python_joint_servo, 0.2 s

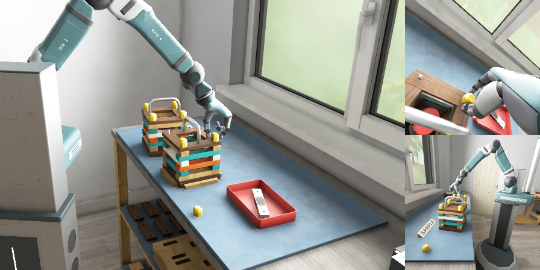R joints 69 28 110 12 5, 271 -508 175, 1 12 -99, 29 -95 -11, 15, tips 14 24 124, 16 66 125, 6 43 73. Torso joints 663. Base. Camera -1036 -507 714, 92 3 -38, 4 -100 3
arm.servo_j([1.210, 0.481, 1.918, 0.205, 0.087])
arm.gripper.move(0.015)
arm.move_thumb(0.014, 0.024, 0.124)
arm.move_index(0.016, 0.066, 0.125)
arm.move_middle(0.006, 0.043, 0.073)
torso.move(0.663)
base.move(0.000, 0.000, 0.000)

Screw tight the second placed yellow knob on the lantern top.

arm.servo_j([1.175, 0.477, 1.928, 0.169, -0.396])
arm.move_thumb(0.015, 0.024, 0.124)
arm.move_index(0.015, 0.065, 0.124)
arm.move_middle(0.006, 0.043, 0.072)
